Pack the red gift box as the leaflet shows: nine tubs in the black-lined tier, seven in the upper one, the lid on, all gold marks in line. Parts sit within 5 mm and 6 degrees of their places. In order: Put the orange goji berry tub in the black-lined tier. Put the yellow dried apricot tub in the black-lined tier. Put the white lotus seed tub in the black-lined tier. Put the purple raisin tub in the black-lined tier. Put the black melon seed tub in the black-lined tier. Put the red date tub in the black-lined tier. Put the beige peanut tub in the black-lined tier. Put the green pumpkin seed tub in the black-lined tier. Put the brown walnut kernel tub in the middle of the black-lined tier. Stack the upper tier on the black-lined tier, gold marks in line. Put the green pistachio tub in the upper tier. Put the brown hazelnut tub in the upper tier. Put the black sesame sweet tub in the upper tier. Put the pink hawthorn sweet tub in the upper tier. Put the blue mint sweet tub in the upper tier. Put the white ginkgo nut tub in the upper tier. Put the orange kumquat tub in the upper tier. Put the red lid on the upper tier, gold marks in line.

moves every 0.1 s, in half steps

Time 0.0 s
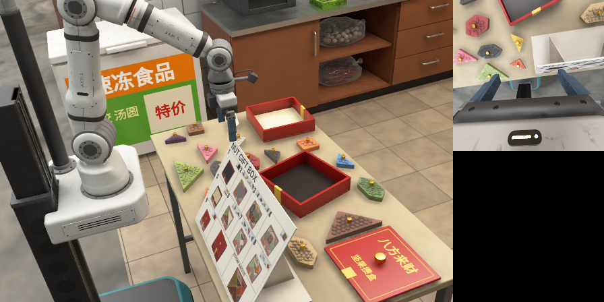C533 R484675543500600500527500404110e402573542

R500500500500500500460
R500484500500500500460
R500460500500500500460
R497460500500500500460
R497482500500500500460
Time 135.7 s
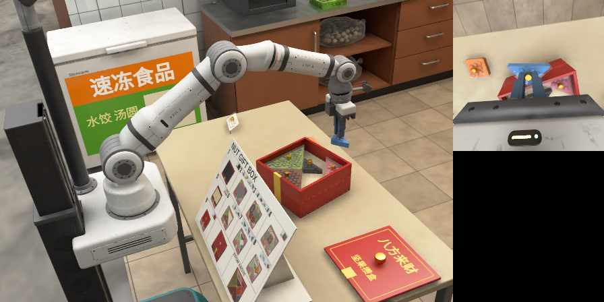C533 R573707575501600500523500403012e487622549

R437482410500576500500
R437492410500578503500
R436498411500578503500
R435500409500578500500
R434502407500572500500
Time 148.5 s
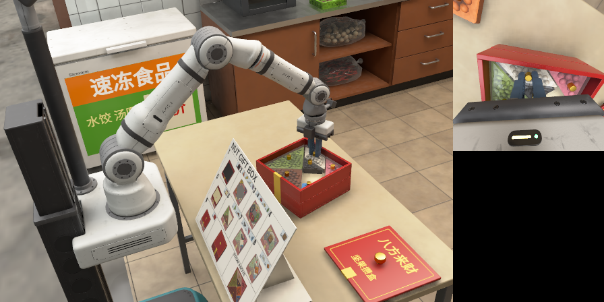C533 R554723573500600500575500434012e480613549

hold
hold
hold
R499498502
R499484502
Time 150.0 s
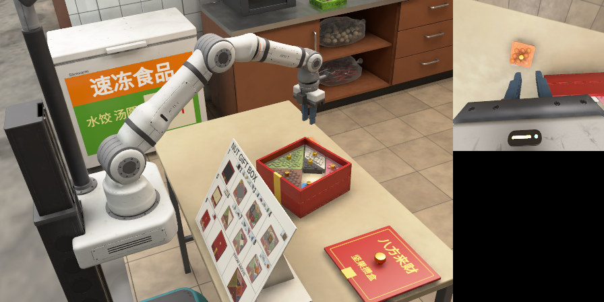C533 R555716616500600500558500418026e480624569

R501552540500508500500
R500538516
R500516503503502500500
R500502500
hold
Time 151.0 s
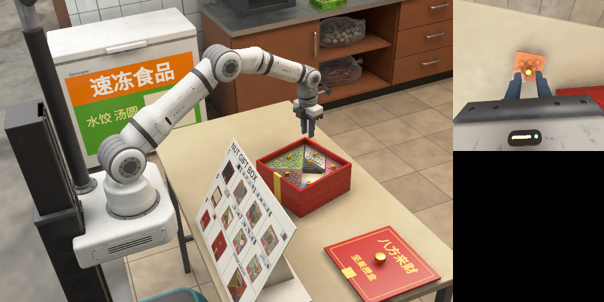C533 R555734620500600500555500417026e484635574

R498540499
R500526500
R502512501
hold
hold
R498500499500500500473
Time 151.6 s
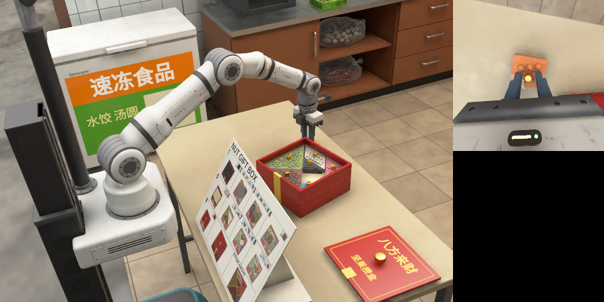C533 R555739620500600500555500417026e485638575

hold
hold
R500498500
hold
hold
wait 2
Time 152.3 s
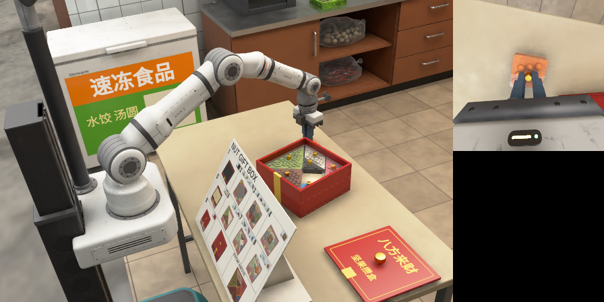C533 R555739620500600500555500417013e485638575

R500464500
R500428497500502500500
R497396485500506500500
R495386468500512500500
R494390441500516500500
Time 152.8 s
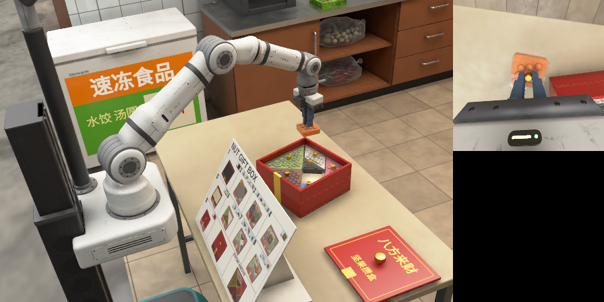C533 R555716615501600500550500413013e481627571

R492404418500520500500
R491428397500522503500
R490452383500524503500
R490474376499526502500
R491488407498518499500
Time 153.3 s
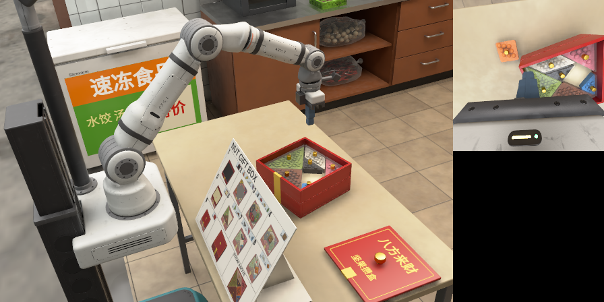C533 R552702586500600500530500405000e473608554

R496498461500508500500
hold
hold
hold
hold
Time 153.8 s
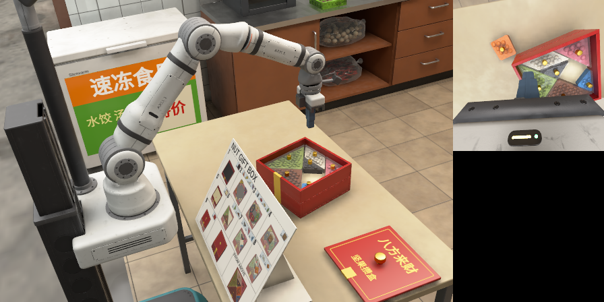C533 R552702584500600501529500404000e473606551

R502500530500494500527
R503502559500488500500
R503516585500480500500
R502536592500472500500
R503566572500468500500
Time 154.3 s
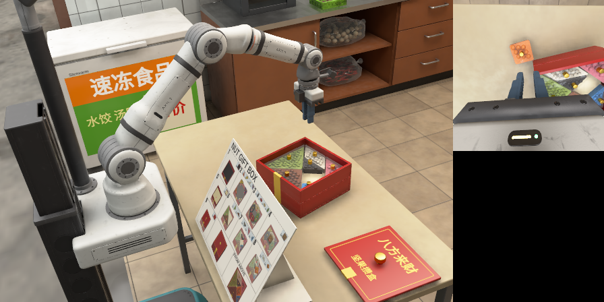C533 R552707602500600500545500411023e476613560

R501588542500472500500
R502582517500480500500
R501558506501486498500
R499530502
hold
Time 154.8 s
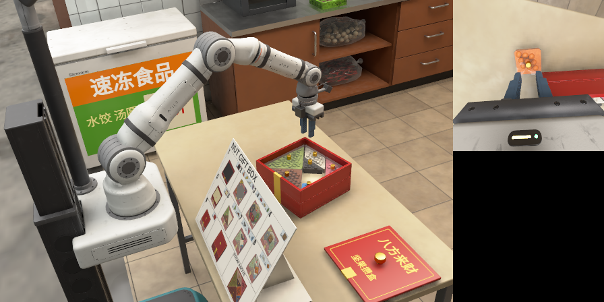C533 R553723606500600500557500418027e480622566

hold
hold
R500526500
R502554501
R502564501
R502554501498500499500
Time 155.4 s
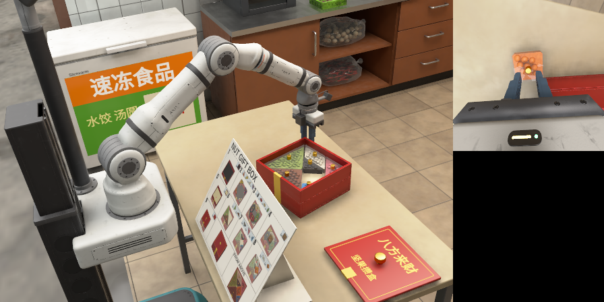C533 R553732606500600500557500418027e483626567

R500538500
R500526500500500500500
R498512499
R498504499
hold
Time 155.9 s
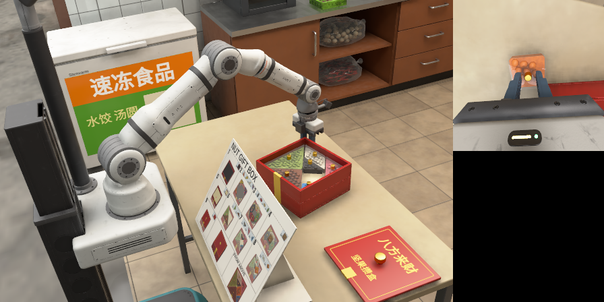C533 R553739606500600500557500418027e485629568

R500500500500500500473
hold
hold
hold
hold
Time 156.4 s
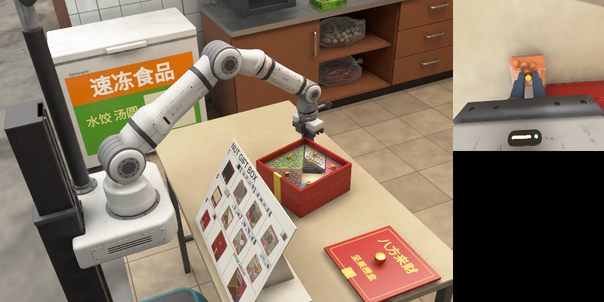C533 R553739606500600500557500418013e485630568

hold
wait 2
R503470500
R511438499500504500500
R530412491500510500500
R548404480500518500500
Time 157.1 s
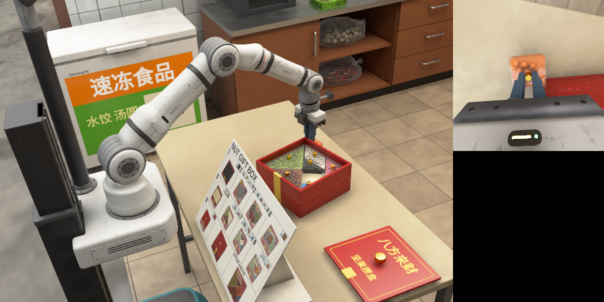C533 R556727605500600500554500416013e483626566

R554404462500526500500
R545408444500532500500
R523420424500536500500
R501436408500536500500
R477454396500534500500
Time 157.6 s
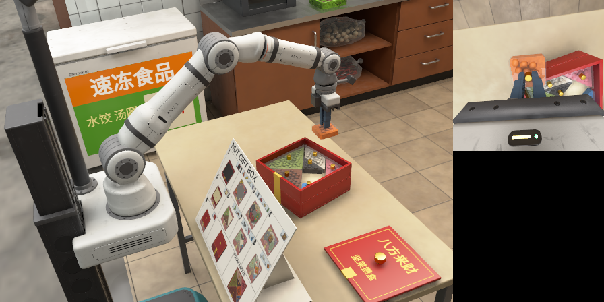C533 R565705588500600500527500404013e482618555

R461474393500532500500
R452494394500536500500
R449508394499540502500
R454518395499538502500
R460524403500532500500
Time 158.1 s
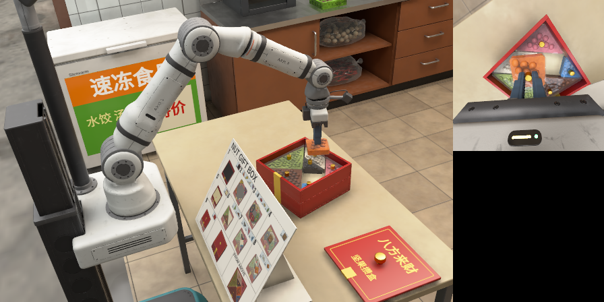C533 R553704560500600500493500400013e472603540

R471524422500524500500
R481518444499514502500
R491510470499506502500
hold
hold
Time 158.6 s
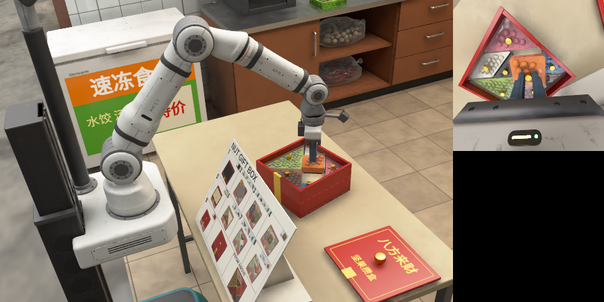C533 R548708547500600500481500402013e470600535

hold
R502510501498500499500
R502520504
R500526503
R500528500
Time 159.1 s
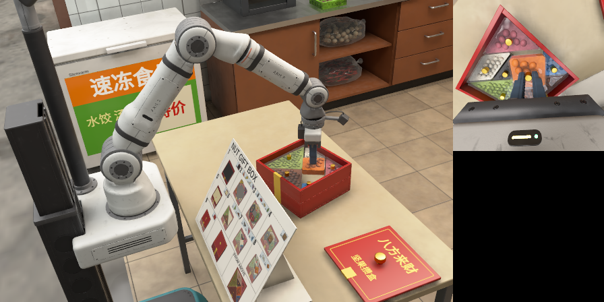C533 R548712547500600499481499402013e472602535

R500530500
R500532500
R500532500
R498528499
R500520500
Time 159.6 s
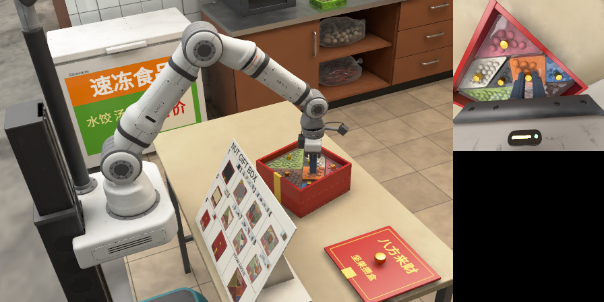C533 R548720547500600499481500402013e475605536

R500514500
R500510500
R500506500
hold
hold
R500500500500502500510
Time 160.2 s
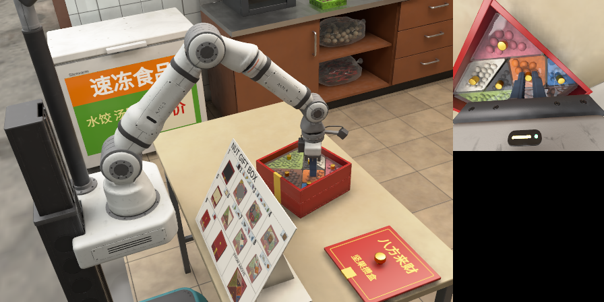C533 R548723547500600500481500402013e477606536

R500500500500502500506
hold
hold
R500482497
R502450494
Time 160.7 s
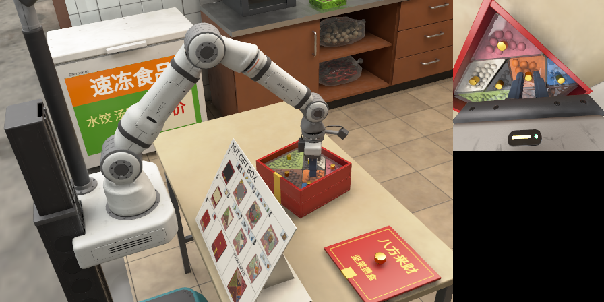C533 R548722547500600499480500402019e476605536

R512436469
R529446426500504500500
R543468393500508500500
R549486383500510500500
R548496381499512502525
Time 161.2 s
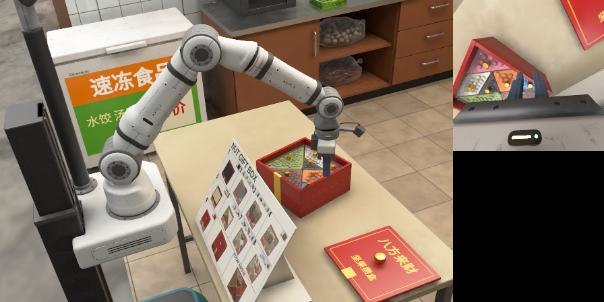C533 R557710527501600500475500403019e476605526

R548500381499512502500
R549504380500512500500
R549508380500512500500
R548514381498512499500
R548520384498512499500
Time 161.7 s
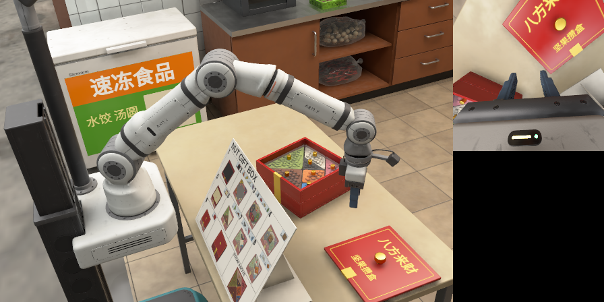C533 R569711497499600500465500406044e486617511

R547530389500510500500
R545544395500508500500
R534554417498508499500
R520554450500506497500
R511542478
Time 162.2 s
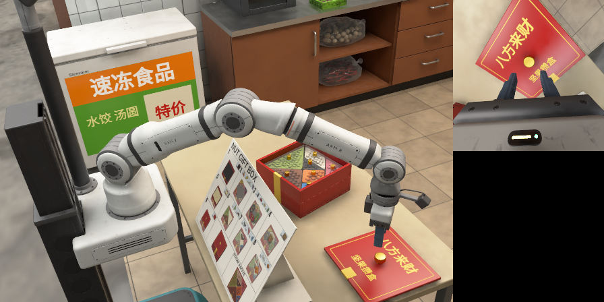C533 R579722471499600500457500410044e496637497

R504520493
hold
hold
hold
R500528503
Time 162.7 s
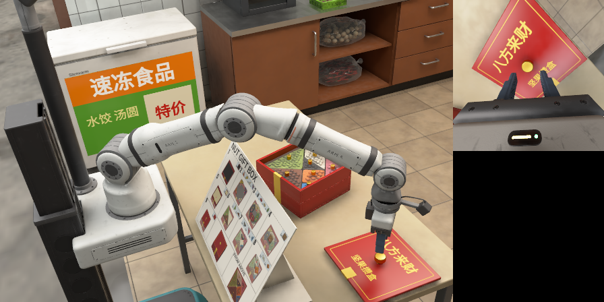C533 R580726469500600500457500410044e496638497

R500554503499502502500
R500562503
R502552501
R500538500
R500526500
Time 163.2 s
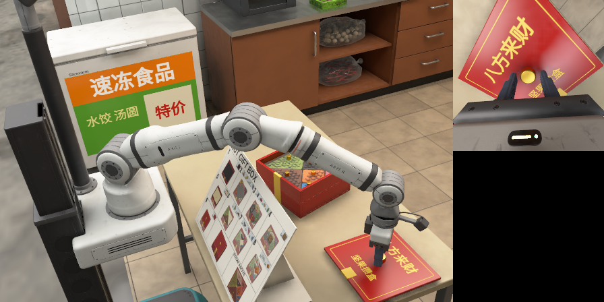C533 R580740470499600500456500410044e499645496

R500512500
hold
hold
R500500500500500500460
R500500500500500500460
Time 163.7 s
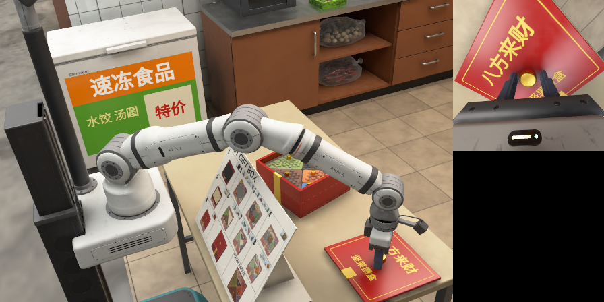C533 R580741470500600500456500410038e499646496

R499500502500500500460
R499498502500500500466
hold
hold
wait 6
R500464500
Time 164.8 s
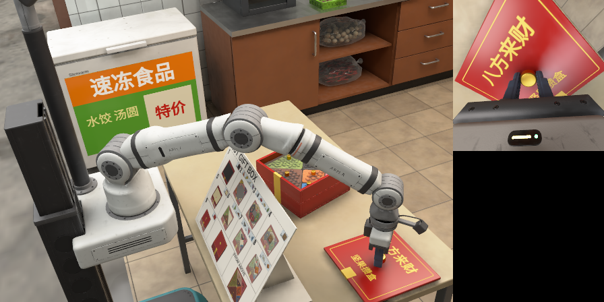C533 R580741470499600500456500410029e499646496

R497428503
R494400513498498499500
R489394530500496500500
R484402551500494500500
R477418569500492500500
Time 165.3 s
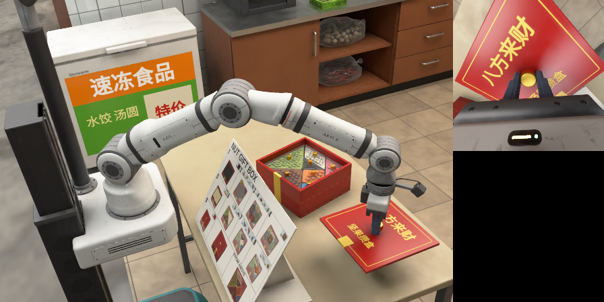C533 R578718476500600500458499409029e494630501

R472438585500492500500
R469452596500492500500
R466468602500490500500
R464478605502490501500
R465486606502490501500
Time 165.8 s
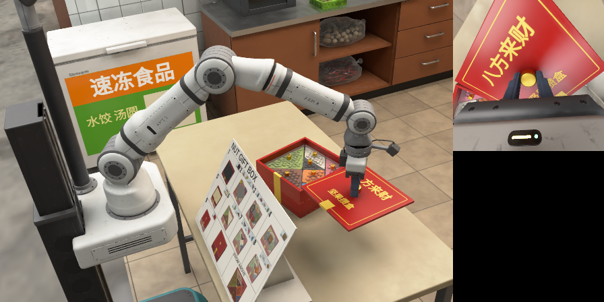C533 R570707502500600499466499406029e484614515

R465490606500490500500
R465494606500490500500
R465496606502492501500
R465498606503492500500
R464498605501492498500
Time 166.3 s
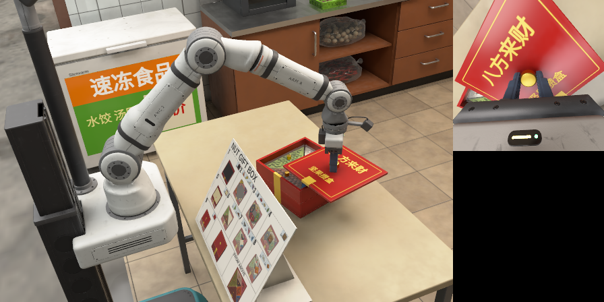C533 R560707534500600500475500403029e478606528

R464500605500492500500
R466504602500492500500
R473510584
R479512560502496501500
R489506532
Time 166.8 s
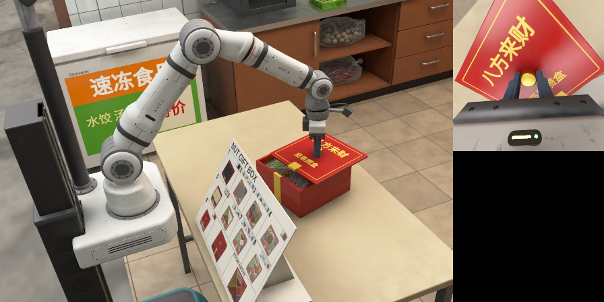C533 R552709556500600500481500402029e474604539

hold
R498496499
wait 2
R500498500
hold
R500498500
R500498500
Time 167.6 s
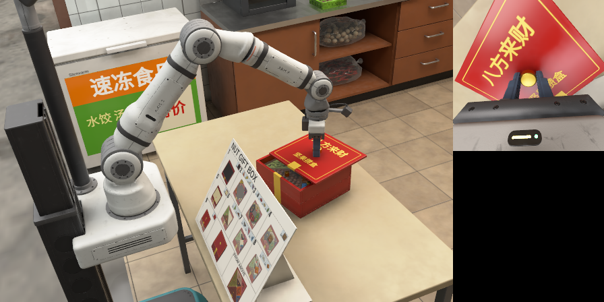C533 R552710556500600500481500402029e474604539

hold
hold
R477498502
R458498504
R452498505
R461502504
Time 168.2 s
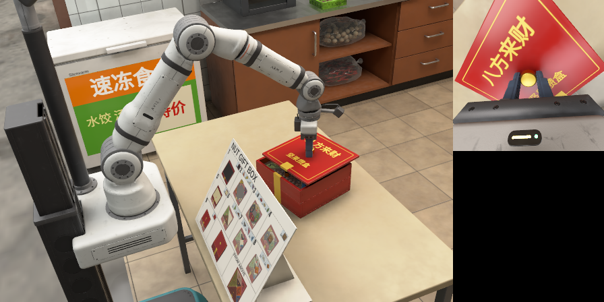C533 R546710557500600500481500402029e470601539

R472506503499500502500
R483504502
R492504501
R496504499
R497504500
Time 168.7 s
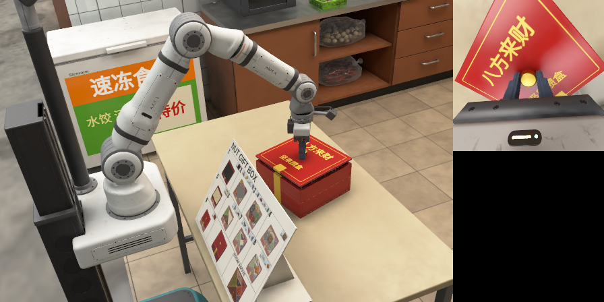C533 R541712557500600499481499402029e468599540

R497504500
R500504500
R500504500
R500504500
R498504499
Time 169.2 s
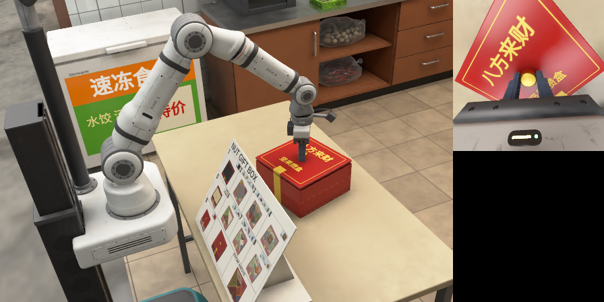C533 R541714558500600500481499402029e469600540

R498506499
R500506500
R500504500
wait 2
R500504500500500500510
hold
